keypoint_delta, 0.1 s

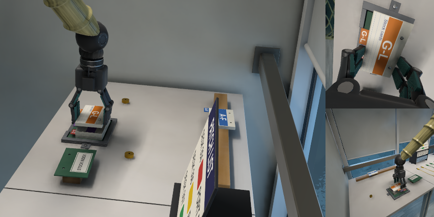R -162 635 1399, 0 100 -1, 100 -1 -10, 76. Base. Camera 698, 2 39 92, 100 -6 0

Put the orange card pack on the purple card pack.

R500506500506500499494500500 B500500500
